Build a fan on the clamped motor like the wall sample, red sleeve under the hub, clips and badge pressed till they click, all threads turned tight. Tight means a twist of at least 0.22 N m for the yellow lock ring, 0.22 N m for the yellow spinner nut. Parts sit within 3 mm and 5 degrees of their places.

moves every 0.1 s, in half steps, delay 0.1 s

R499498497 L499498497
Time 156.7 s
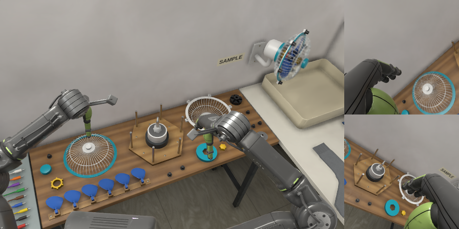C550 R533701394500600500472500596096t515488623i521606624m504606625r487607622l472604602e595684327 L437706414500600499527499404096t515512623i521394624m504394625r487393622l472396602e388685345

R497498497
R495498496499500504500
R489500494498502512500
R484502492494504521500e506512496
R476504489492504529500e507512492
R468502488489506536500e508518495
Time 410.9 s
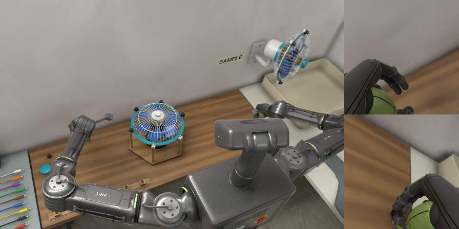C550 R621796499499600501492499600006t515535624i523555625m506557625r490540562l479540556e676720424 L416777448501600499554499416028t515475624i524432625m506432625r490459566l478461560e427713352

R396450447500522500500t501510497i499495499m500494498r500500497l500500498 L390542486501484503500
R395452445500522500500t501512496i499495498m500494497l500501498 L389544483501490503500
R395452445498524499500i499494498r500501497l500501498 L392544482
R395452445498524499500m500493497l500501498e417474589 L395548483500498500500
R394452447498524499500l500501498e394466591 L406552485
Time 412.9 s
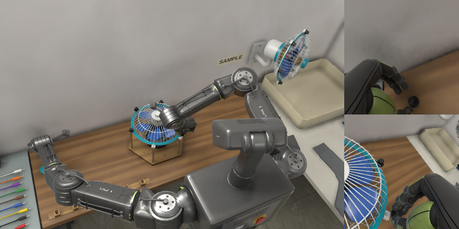C550 R522762450500600500566500575005t515536624i524555625m506557625r490542556l478542551e573689452 L374800442500600499563500422028t515475624i524432625m506432625r490459566l478461560e430727364

R503498499
Ri499497499
hold
L504496499
R506498500 L508494501
hold
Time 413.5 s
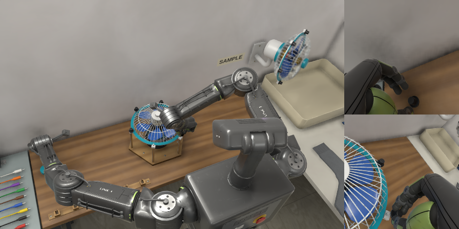C550 R522762450500600500566500575006t515535624i523555625m506557625r490543556l478542551e573690452 L374800442500600499563500422028t515475624i524432625m506432625r490459566l478461560e430727364

L505494498
hold
hold
R499504502
R497508508
R497512508
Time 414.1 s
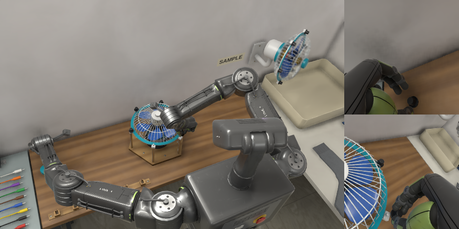C550 R522763450500600500566500575006t515535624i523555625m506557625r490543556l478542551e574690452 L374799442500600499563500422028t515475624i524432625m506432625r490459566l478461560e430727363

R499516504
R502516501
R503514499
R503512499
R503510499
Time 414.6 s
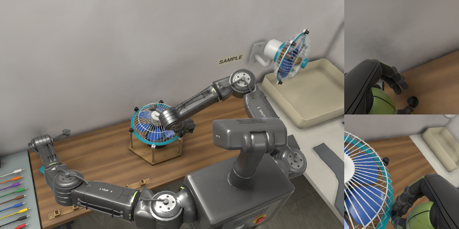C550 R522767451500600500566500575006t515535624i523555625m506557625r490543556l478542551e572693453 L374799442500600499563500422028t515475624i524432625m506432625r490459566l478461560e430727363

hold
hold
hold
hold
R504506499t500510497m499494497
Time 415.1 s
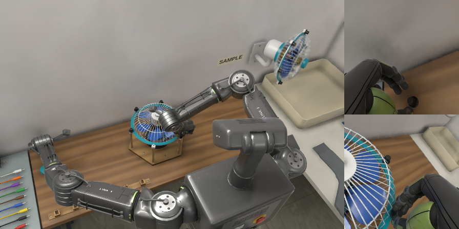C550 R522769452500600500566500575006t515535624i523555625m506556625r490543556l478542551e572693453 L374799442500600499563500422028t515475624i524432625m506432625r490459566l478461560e430727363

R504514499t501512496i499496498m499493496
R504516499
R503518497t501514495i499496498m500493497
R503520497t501516494i499495498
R503522497t502519493i499493497
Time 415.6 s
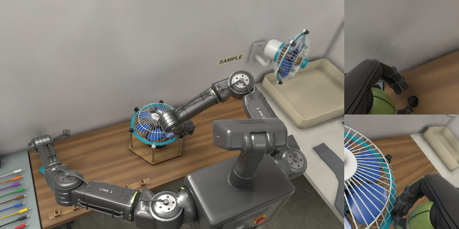C550 R522770452500600501566500575005t515535624i523554624m506555623r490543556l478542551e572694453 L374799442500600499563500422028t515475624i524432625m506432625r490459566l478461560e430727363

hold
hold
R503506497t501509497i499497499m500497499 L504508501t500496500i500503500m500505500
R503494497t499500500i499500500m500499500 L504518499
R503492499t500497500i500502500m500502500 L504522499t500496500i500503500m500505500
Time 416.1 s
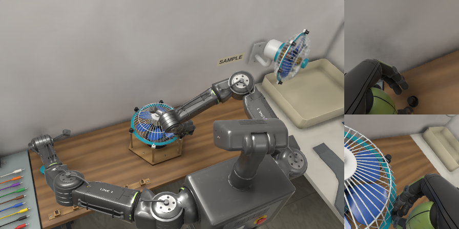C550 R522770452500600500566500575005t516535624i524554624m506555623r490543556l478542551e572695453 L374800442500600499563500422027t515474624i524432625m506433625r490459566l478461560e430727364

Rt500496500i500504500m500504500 L503516497t500496500i500504500m500506500
R503492497t500494500i500509500m500507500r500499502l500499501 L504506495m500505500
R503490497i500510501m500509501r500498506l501497503 Lt500496500i500504500m500506499
R505474498500498500500t499497500m500506502r500499504l500498505 Lt500496500i500504500m500506499
R506458500500494500500r500497504l500499503 Lt500496500i500504500m500505500
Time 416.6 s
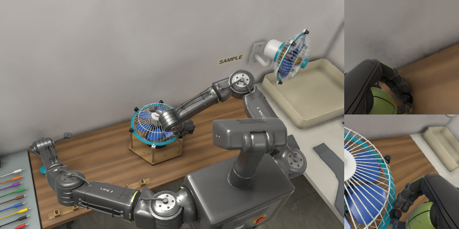C550 R522768451500600500566500575019t515528624i524562624m506562623r490542558l478540552e572694453 L374804442500600499563500422013t515468624i524438625m506441625r490459566l478461560e431730364

R516452502500476500500m500501501r500499505l500500502 Lt500496500i500504500m500504500
R528458504500458500500l501500502e549462505 Lt500501500i500504500m500499500
R545472510500440500500e576466513 Li500504501
R559486519500430500500r500500502l500500502e601480520 Lt500498499i499500500m500502499
R569498527500428500500l500500502e624496522 Lt501491498i499501499m500505499r500500499l500500499
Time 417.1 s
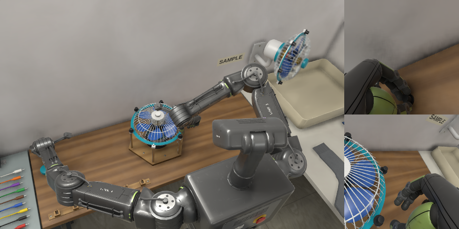C550 R527758453500600500541500591023t515527624i524566625m506566625r490540565l479539557e584685454 L374804442500600499563500422009t515467625i524443626m506444625r490459566l478461560e431729364

R576504532500428500500r500500501e641506515 L504494499t501486496i499503498m499507498r500500497l501500497
R579508529500428500500l500500502 L511482498500498500500t501488497m499505498
R578508524500430500500 L525466496500496500500i499505498m499505497r500500497
R578510520500434500500 L551458493500488500500m500505497r500500497l501500497
R575510517500436500500 L577456492500480500500t500490497i499506498
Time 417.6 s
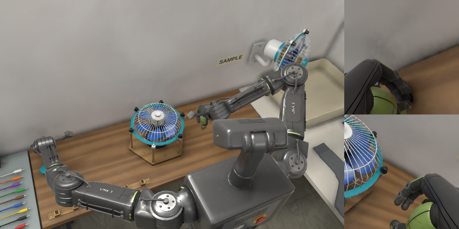C550 R546760461500600500476500597023t515527624i524566625m506566625r490540566l478539559e623688457 L377801442500600499564499423005t515464624i524442625m506446625r490460563l479461557e430727362

R575512517501436498500e639550446 L596454492500476500500t500488496m500506498r500500497
R577512517501436498500e629552432 L605452493500474500500t501486495i499507497m500506497r500500497l500500498
R567512516500442500500e605550434 L613454494500472500500l500500498
R551510512500456500500e569546451 L616456491501472498500r500499497
R531506507500474500500 L618454492501474498500l500499498
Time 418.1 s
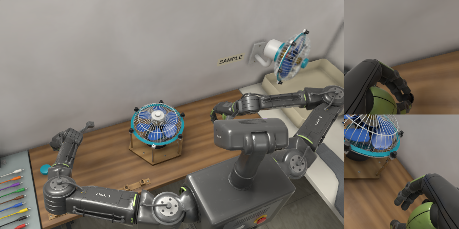C550 R564763465500600500430500572023t515527624i524566625m506566625r490540566l478539560e659702443 L398791440499600499577500437005t515464624i524442625m506446625r490460559l479461554e427717352

R512502502500488500500 L618456492499474497500
L620456492499474497500
R501498498 L620456492498474499500r499499499l500499499
L622456493496474499500
L624458492497474497500e524474575
